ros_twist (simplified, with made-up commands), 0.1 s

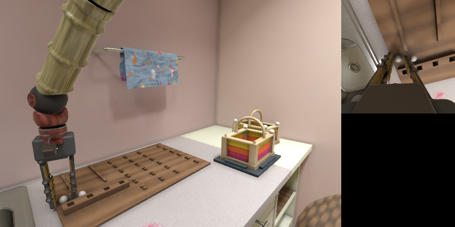R 670 280 32, 0 -1 -100, -18 -98 1, 35. Base. Camera 115 313 351, 78 -60 -18, -61 -79 -1

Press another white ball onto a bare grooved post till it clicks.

twist: {linear: {x: -0.006, y: 0.002, z: 0.002}, angular: {x: 0.00, y: 0.00, z: 0.00}}
gripper: {position: 0.009}
cmd_vel: {linear: {x: 0.000, y: 0.000}, angular: {z: 0.00}}
